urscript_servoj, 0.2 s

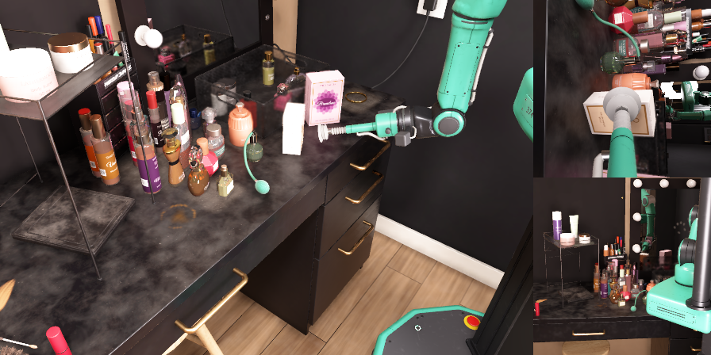R joints 74 45 65 72 -53 -75 -87, 383 -351 84, 90 -33 -28, 23 -16 96, 40. Torso joints 770. Camera 606 520 646, -9 -78 -61, -99 11 0
servoj([1.2866, 0.7890, 1.1276, 1.2566, -0.9327, -1.3086, -1.5225])
rq_move(0)
set_torso([0.770])

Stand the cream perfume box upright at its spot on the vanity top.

servoj([1.3659, 0.9866, 1.0769, 1.0526, -1.0613, -1.3890, -1.5763])
